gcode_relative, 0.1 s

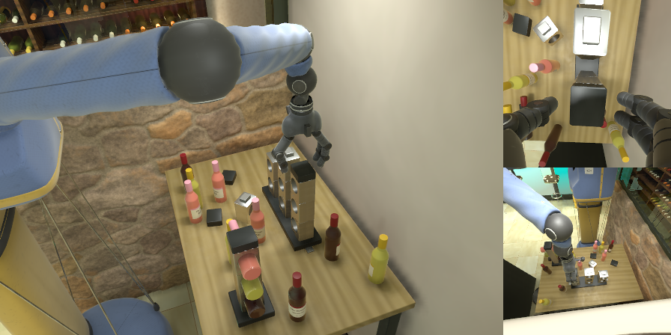R 835 -243 320, 1 1 -100, 100 -2 1, 85, tips 0 -54 176, 15 53 178, -15 53 178. Base. Camera 464 -1070 1010, 20 77 -61, 95 -31 -8

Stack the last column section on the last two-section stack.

G91 G1 X-4.6 Y3.8 Z6.2 A0.0 B-0.5 C2.3 S91.3
